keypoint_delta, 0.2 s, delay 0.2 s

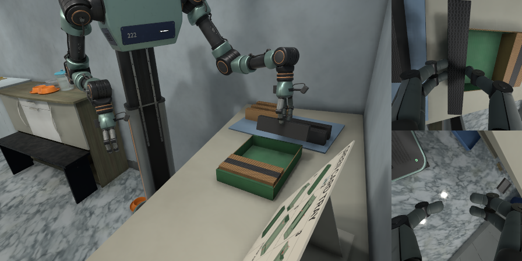R -347 441 806, 11 95 -28, 25 -30 -92, 40, tips 0 -29 130, 12 28 131, -12 28 131. L 304 402 878, -5 98 -21, -60 -19 -78, 26, tips 0 22 145, 12 -22 146, -12 -21 146. Base. Camera 547, -4 43 90, 100 9 0

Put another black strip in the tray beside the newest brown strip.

R500500500501499496499501504t500500500i500500500m500500500 L433505436499499501480497478t500493497i500505498m500507498 B500500500
